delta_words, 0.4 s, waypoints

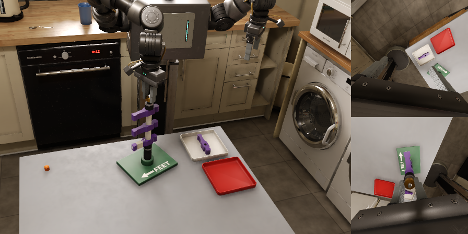R -45 717 1103, 0 100 0, -74 0 67, 25. L 352 623 1343, 0 100 0, -44 0 -90, 110. Camera 1050, 4 58 81, 100 -7 0

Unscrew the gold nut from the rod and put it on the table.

R up 2 away 1 ccw 50 close 25 L up 1 away 1 tipaway 0
